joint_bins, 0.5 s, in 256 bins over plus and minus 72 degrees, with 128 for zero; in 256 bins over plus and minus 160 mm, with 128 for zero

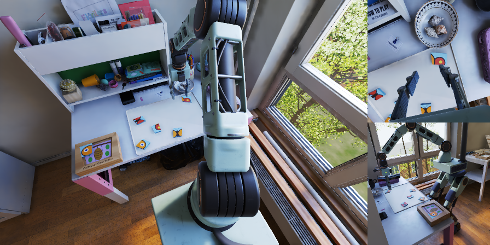R joints 22 52 16 83 -18 48 7, 595 -114 80, -1 0 -100, -11 -99 0, 66. Torso joints 283. Base. Head -22 55. Camera -13 108 728, 53 -21 -82, -37 -93 0

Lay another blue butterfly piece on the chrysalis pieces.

132 134 125 117 132 132 132 122 128 128 128 128 128 128
